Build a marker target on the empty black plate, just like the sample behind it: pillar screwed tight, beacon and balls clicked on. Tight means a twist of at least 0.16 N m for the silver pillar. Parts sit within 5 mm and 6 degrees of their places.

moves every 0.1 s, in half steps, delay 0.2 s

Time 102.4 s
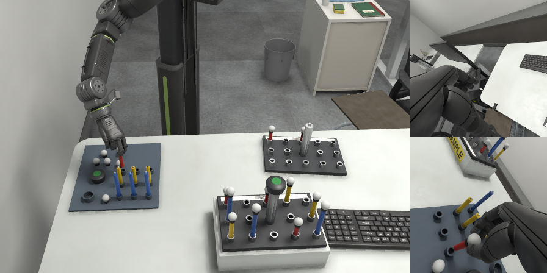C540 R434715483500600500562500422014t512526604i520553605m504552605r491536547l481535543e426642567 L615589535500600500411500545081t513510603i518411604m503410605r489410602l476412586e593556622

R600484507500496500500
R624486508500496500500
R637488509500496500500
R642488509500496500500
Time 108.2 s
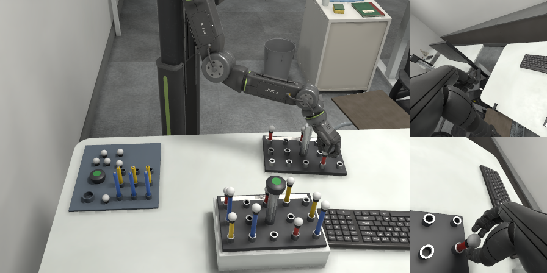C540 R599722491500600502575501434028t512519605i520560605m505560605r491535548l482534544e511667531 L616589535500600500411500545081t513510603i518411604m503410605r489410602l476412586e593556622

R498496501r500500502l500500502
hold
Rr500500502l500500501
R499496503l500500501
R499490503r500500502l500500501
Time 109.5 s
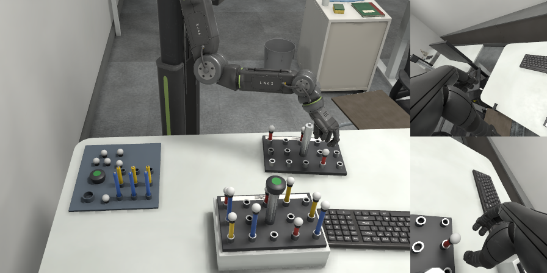C540 R590706489501600502575501434034t512516604i520562605m505563605r491534555l482533550e500668528 L616589536500600500411500545081t513510603i518411604m503410605r489410602l476412586e593556622

R356470470498500501500
R356474470498502501500
R356476470498504501500
R356478470501506502500
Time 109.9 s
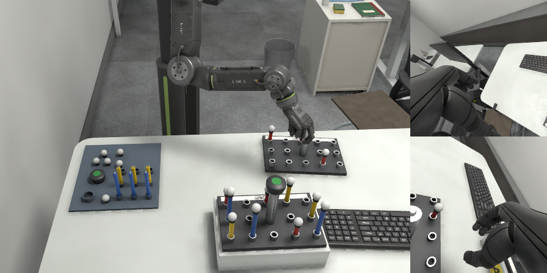C540 R570702485501600502575500434034t512516604i520562605m505563605r491534555l482533550e485668526 L615589535500600500411500545081t513510603i518411604m503410605r489410602l476412586e593556622

R354480471501506502500
R354482471499508503500
R353484469499508503500
R353486469499510503500
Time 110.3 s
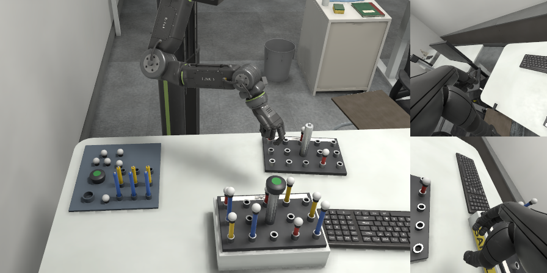C540 R547698480501600502573500431034t512516604i520562605m505563605r491534555l482533550e464664526 L616589535500600500411500545081t513510603i518411604m503410605r489410602l476412586e593556622

R353488469498512501500
R353488469498514501500
R351492468498514501500
R352494470499516503500
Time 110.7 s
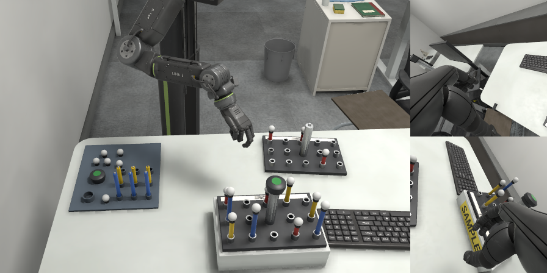C540 R524696474501600501569500428034t512516604i520562605m505563605r491534555l482533550e447656531 L616589535500600500411500545081t513510603i518411604m503410605r489410602l476412586e593556622

R352496470499516503500
R353498469499518503500
R353498469498518501500
R353502469498520501500e472480548
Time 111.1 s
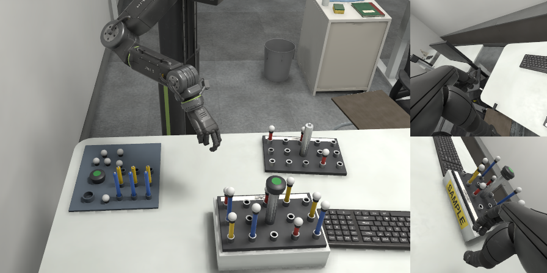C540 R500696469501600501563500422034t512516604i520562605m505563605r491534555l482533550e434648539 L615589535500600500411500545081t513510603i518411604m503410605r489410602l476412586e593556622

R353504469498522501500e491504551
R354510471501524502500e504516546
R355514473501524502500e500508532
R355520473501524502500
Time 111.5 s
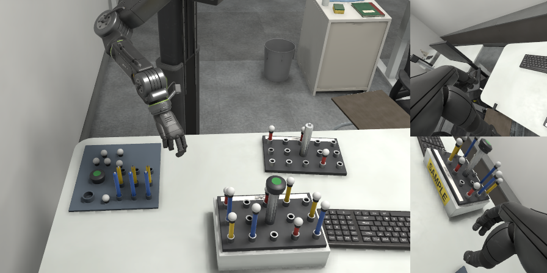C540 R474696463501600500552500415034t512516604i520562605m505563605r491534555l482533550e428644549 L615589535500600500411500545081t513510603i518411604m503410605r489410602l476412586e593556622

R357524472498526501500
R359532471498528501500
R361540472499528503500
R366554475499530503500
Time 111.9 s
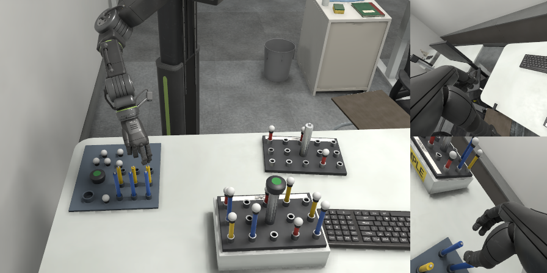C540 R454700459501600501542500409034t512516604i520562605m505563605r491534555l482533550e427644551 L616589535500600500411500545081t513510603i518411604m503410605r489410602l476412586e593556622

R377568475499530503500
R401592480499532503500
R426612487499530503500
R457620494499522503500
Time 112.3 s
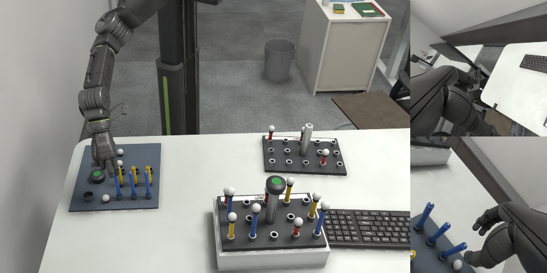C540 R433709454501600500526500404034t512516604i520562605m505563605r491534555l482533550e428644548 L616589535500600500411500545081t513510603i518411604m503410605r489410602l476412586e593556622

R480612499
R494580502
hold
hold
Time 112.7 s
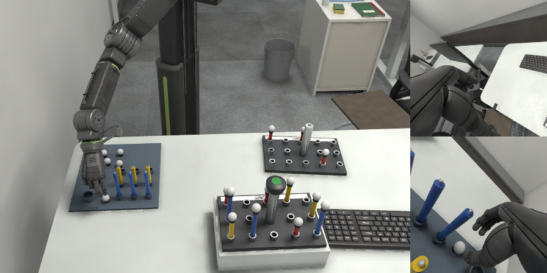C540 R425727452501600500515500401034t512516604i520562605m505563605r491534555l482533550e436651541 L616589535500600500411500545081t513510603i518411604m503410605r489410602l476412586e593556622

hold
hold
hold
R503518501
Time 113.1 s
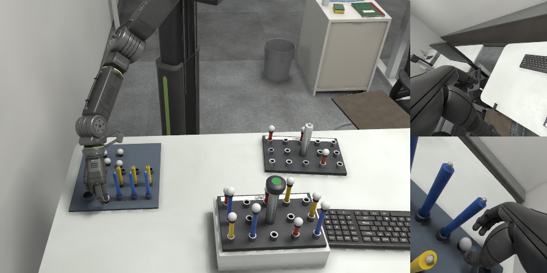C540 R425730453500600500515500401034t512516604i520562605m505563605r491534555l482533550e439653539 L616589535500600500411500545081t513510603i518411604m503410605r489410602l476412586e593556622

R503536503t500503500i500498500m500498500
R503538503t500509500i500492500m500492500
R502526504t500512500i500488500m500489500
R501512502t500511500i500489500m500489500
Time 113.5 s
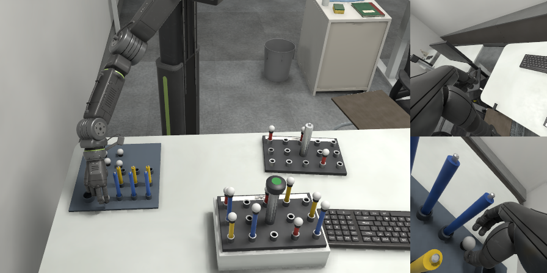C540 R426734452500600500515500401031t512518604i520561605m505561605r491534555l482533550e440654537 L616589535500600500411500545081t513510603i518411604m503410605r489410602l476412586e593556622

Rt501504499i499498500m500499500
R500502504t501509496i499499498m500498498r500500498l500500499
Rt502515495i498496498m500495497l500500498
Rt501513496r500500498
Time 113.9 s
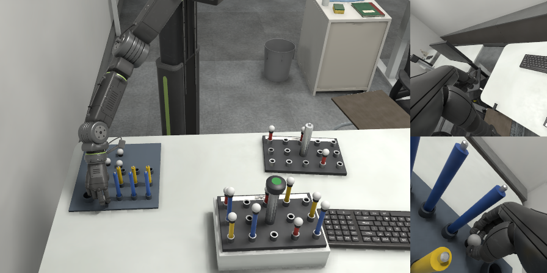C540 R426736453500600500515500401016t512525604i520553605m505555605r491534555l482533549e443655535 L616589536500600500411500545081t513510603i518411604m503410605r489410602l476412586e593556622

R499494503i499493498r500500498l501500498
R499470503500506500500m500493498r500500498l501501498
R500440504500512500500r500500498
R503410507500520500500r500500498l500500498
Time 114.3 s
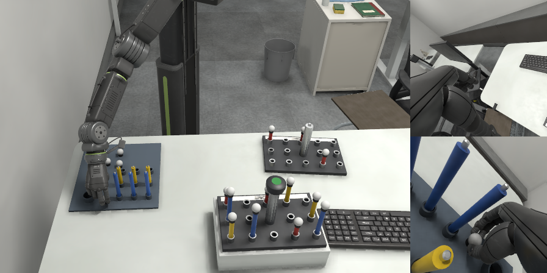C540 R426736453500600500515500401015t513526604i520553605m505554605r491534553l482533547e443655535 L616589535500600500411500545081t513510603i518411604m503410605r489410602l476412586e593556622

R505390513500524500500
R512382523499526498500r500500498l500500498e460478572
R518384534499528498500
R529408555500528500500r500501498
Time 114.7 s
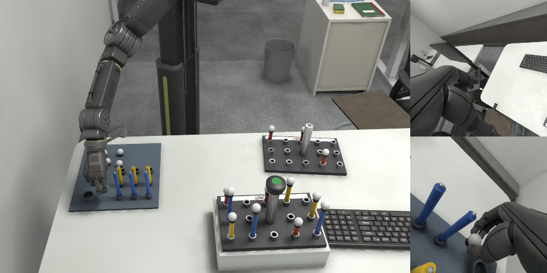C540 R426723454499600501504501400015t512526604i520553605m505554605r492534550l482533545e435651543 L615589535500600500411500545081t513510603i518411604m503410605r489410602l476412586e593556622

R536438572500528500500
R538482577500526500500
R534516568499524498500
R523526547499516498500r500501499l500501499
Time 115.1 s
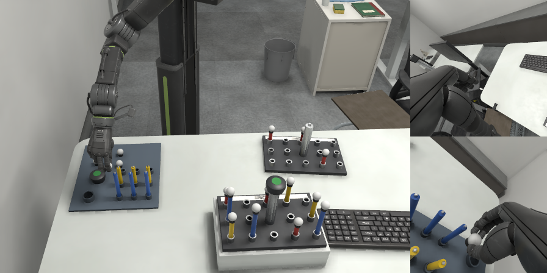C540 R431709462500600500489500401014t512526604i520553605m505554605r492535548l482534544e432650557 L616589535500600500411500545081t513510603i518411604m503410605r489410602l476412586e593556622

hold
hold
hold
hold
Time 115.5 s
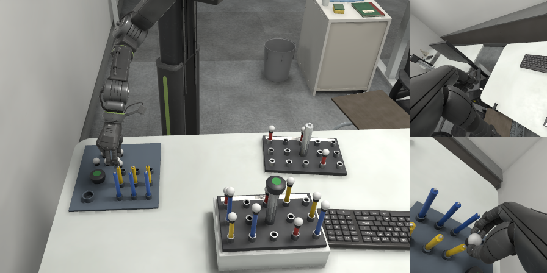C540 R435712469500600500481500402014t512526604i520553605m505554605r492536548l482534543e437655566 L616589535500600500411500545081t513510603i518411604m503410605r489410602l476412586e593556622

hold
hold
hold
R499498503
hold
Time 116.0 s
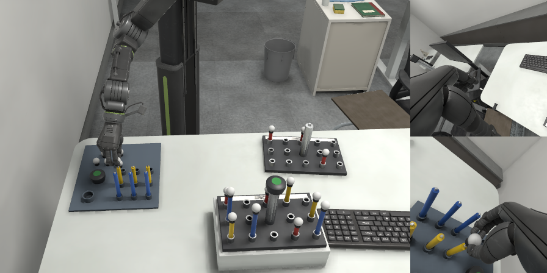C540 R435712469500600500481500402014t512526604i520553605m505554605r492536548l482534543e438655566 L616589535500600500411500545081t513510603i518411604m503410605r489410602l476412586e593556622

hold
R498500505
R497504508
R499508507
R498512505
R500514504
R499516503t500512496i499495499m499493497r500501499l500501500
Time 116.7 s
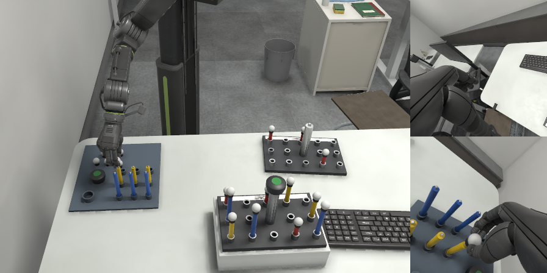C540 R435713470500600500480500402014t512526604i520553605m505554605r492536548l482534543e438655567 L616589535500600500411500545081t513510603i518411604m503410605r489410602l476412586e593556622

R499516503
R499514503
R499510503
R499504503
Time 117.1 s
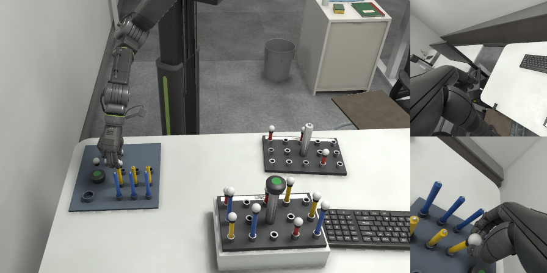C540 R435716470500600500481500402014t512526604i520553605m505554605r492536547l482535543e438656566 L616589535500600500411500545081t513510603i518411604m503410605r489410602l476412586e593556622

R499494503
R501480502
R498456501
R499438503
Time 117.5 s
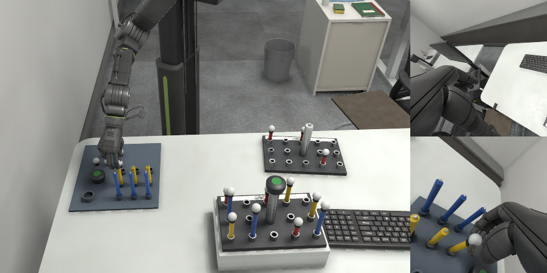C540 R435716470500600500481500402014t512526604i520553605m504554605r492537547l482535543e438656566 L616589535500600500411500545081t513510603i518411604m503410605r489410602l476412586e593556622

R499446503
R502466504
hold
hold
